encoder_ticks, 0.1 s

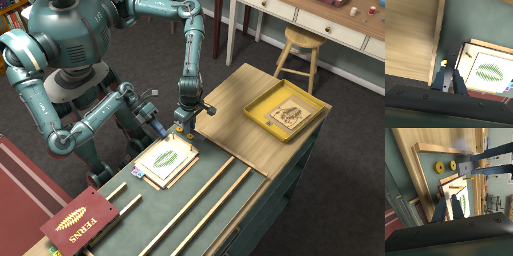R joints 54 17 -89 114 0 -95 -2, 450 7 47, 81 4 -59, 58 3 81, 15. L joints 99 16 -112 74 104 -74 56, 532 69 86, 0 0 -100, 1 -100 0, 20. Torso joints 409. Base. Camera 1084 -568 1085, -42 49 -76, 76 64 0
2659,2245,1031,3349,2046,972,2021,15,3170,2227,777,2894,3227,1206,2680,20,409,0,0,2048

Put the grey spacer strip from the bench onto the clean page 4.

2660,2245,1032,3363,2045,957,2020,15,3168,2217,779,2887,3228,1204,2682,17,409,0,0,2048
